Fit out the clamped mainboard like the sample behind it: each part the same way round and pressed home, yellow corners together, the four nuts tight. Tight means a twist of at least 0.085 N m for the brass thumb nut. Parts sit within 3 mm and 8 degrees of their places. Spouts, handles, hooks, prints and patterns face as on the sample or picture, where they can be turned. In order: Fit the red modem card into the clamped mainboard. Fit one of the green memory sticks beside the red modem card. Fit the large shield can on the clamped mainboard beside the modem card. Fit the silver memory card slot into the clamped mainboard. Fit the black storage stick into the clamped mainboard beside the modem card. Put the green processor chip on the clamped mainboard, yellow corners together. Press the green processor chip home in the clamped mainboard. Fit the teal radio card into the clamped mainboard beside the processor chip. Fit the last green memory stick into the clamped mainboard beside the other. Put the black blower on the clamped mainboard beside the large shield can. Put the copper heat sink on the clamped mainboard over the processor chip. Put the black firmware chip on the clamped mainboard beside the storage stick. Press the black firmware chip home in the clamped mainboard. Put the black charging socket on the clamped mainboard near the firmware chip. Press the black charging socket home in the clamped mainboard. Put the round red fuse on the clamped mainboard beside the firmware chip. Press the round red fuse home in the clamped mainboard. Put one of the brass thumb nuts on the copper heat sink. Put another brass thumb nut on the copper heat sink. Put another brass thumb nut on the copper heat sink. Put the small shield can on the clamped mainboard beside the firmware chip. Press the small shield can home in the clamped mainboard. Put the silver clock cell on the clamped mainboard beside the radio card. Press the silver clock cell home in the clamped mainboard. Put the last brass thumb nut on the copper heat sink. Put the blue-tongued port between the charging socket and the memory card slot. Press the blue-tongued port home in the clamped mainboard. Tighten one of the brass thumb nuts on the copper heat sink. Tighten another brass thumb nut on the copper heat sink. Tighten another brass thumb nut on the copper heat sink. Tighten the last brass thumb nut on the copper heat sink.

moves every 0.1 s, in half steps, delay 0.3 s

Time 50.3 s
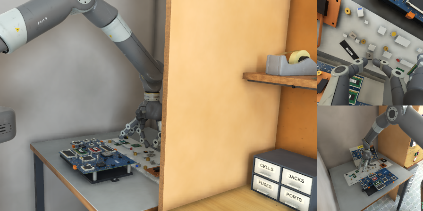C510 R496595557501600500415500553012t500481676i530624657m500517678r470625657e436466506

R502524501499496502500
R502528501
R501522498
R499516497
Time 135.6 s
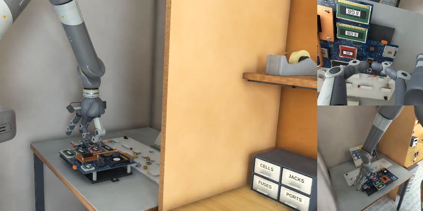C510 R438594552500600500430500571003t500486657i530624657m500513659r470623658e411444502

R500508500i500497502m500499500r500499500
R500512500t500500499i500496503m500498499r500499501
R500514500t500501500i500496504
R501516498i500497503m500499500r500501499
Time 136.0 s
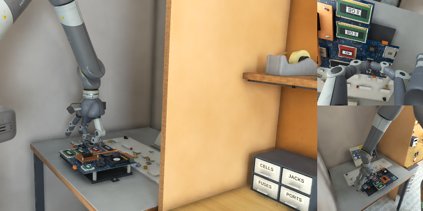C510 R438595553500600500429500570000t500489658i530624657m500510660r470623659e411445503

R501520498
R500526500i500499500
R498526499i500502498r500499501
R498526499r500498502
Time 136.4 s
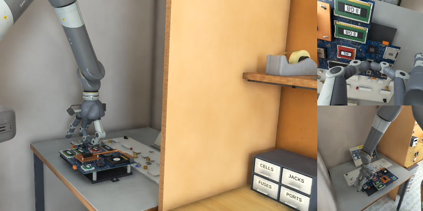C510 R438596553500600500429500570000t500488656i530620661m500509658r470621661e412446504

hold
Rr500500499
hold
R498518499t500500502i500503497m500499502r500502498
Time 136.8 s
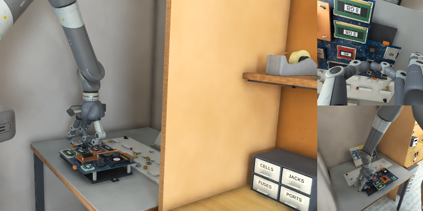C510 R438597553501600500429500570000t500489655i530616665m500510657r470620661e412446504

R498504499t500497503i500507494m500502503r500505496
R498496499t500494503i500508493m500505503r500505496
R498492499t500493502m500506502r500505496
R502486504500502500500t500493501i500509492m500507501r500505495
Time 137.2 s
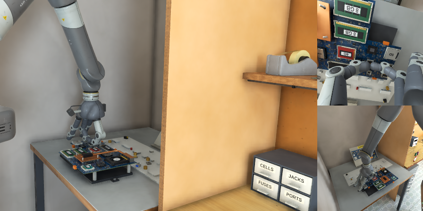C510 R438597553501600500429500570000t500488655i530616665m500510657r470616664e412446504

R505480510500506500500t500497500i500505496m500503500r500504496
R513482528500516500500t500499500i500505496
R525488554500530500500r500503497
R536496581500546500500
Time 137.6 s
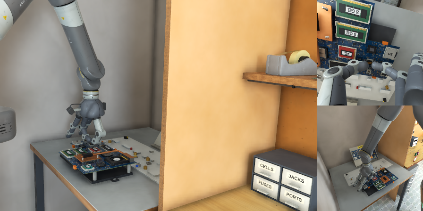C510 R438595553500600500429500571009t500483658i530620661m500515660r470621660e411445503

R544502598500560500500
R548506605502568501500i500502498r500503497
R550510606502572501500
R550512606501574498500r500503497
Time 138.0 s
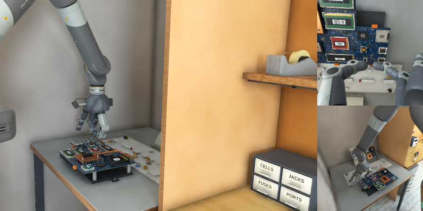C510 R445592567500600500452500588012t500482658i530623658m500516660r470620661e411452511

R548514605501572498500r500503497
R545514600503566499500r500506494
R542516589503556499500
R538516577501546498500
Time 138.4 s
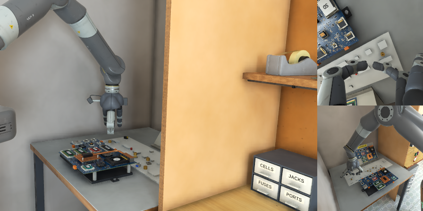C510 R454594587500600499499501600012t500482658i530623659m500516660r470618663e411464522

R529516562501534498500
R521512545503524499500
R512506522503512499500
hold
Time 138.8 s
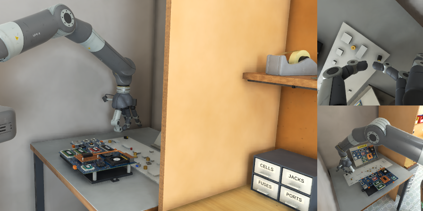C510 R463597607499600499542501591012t500482658i530623659m500516660r470619662e414486533

hold
R501502498
R501512498501504498500
R501522498501508498500
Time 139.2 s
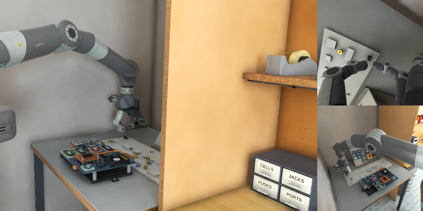C510 R466599613500600499552501586012t500482658i530623659m500516660r470619662e416496535

R498528499
R500526500500502500500
R500518500
R500510500
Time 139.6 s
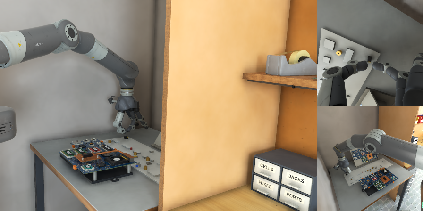C510 R466601613500600500554500584012t500482658i530623659m500516660r470619662e416496535

hold
hold
hold
Rt500505500i500502498m500495500
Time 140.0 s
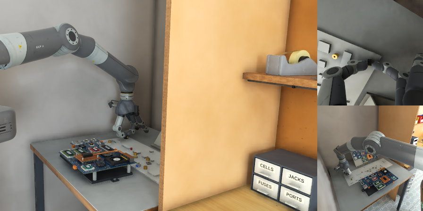C510 R466605613500600500555500584012t500482658i530623659m500516660r470619662e416499536

hold
hold
Rt500504500m500495500
Rt500499500i500502498m500498499r500505496
Rt500499499i500500499r500504497
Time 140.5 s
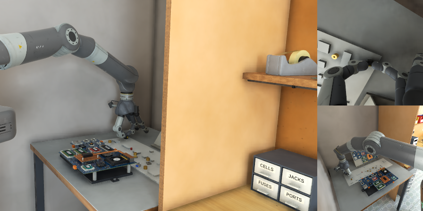C510 R466605613500600500555500584006t500484658i530622659m500513660r470619662e416499536

Ri500499500r500503498
Rt500500499m500499499
Rt500502499i500502498m500499499r500499501
hold
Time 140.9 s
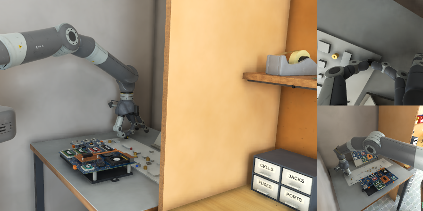C510 R466605613500600500555500584005t500484658i530621660m500512660r470621661e416499536

hold
R499484497500492500500
R497464493500478500500t500501500
R489448481500446500500e490438486
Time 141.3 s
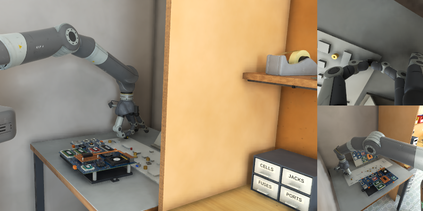C510 R466605613500600500555500584005t500484658i530616664m500512660r470620661e416499536

R475442465500414500500e487410475
R466452449500398500500e494402465
R463466440500392500500e498408458
R461480439497390501500
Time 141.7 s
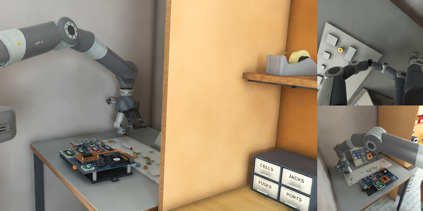C510 R465599611500600500536500593005t500484658i530616664m500513660r470621661e415491534

R460486441497390501500
R460490441497390501500
R461492439499392502500
R459496438499392502500
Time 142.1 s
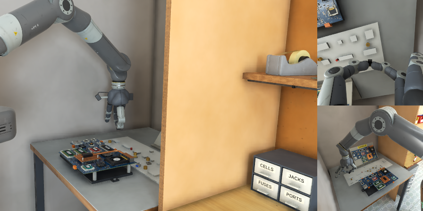C510 R457591599500600501458499591005t500484658i530616664m500513660r470621661e414471525

R458500437498392499500
R457500434498392499500
R457500434499396502500
R463500443499414502500
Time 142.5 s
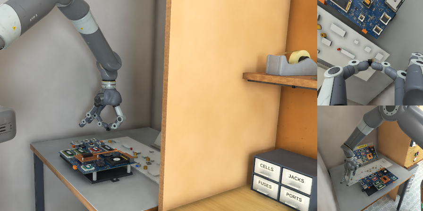C510 R448589585500600501404499529005t500484658i530616664m500513660r470621661e417458514

R472502455499436502500
R482502476499466502500
hold
R500500500
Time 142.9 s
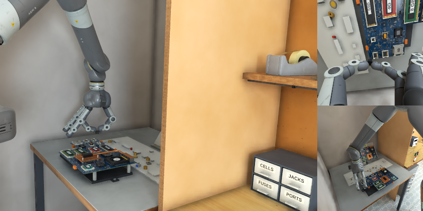C510 R439589572500600500411500454005t500484658i530616664m500513660r470621661e420450504

hold
hold
R502508501
R503518499
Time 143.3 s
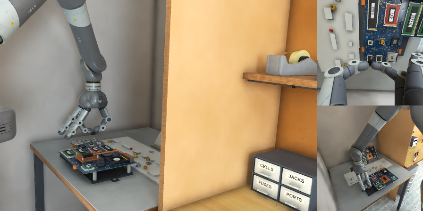C510 R437589568499600500419500441005t500484658i530616664m500513660r470621661e421449502

R503522499
R500518500
R500512500
R500508500
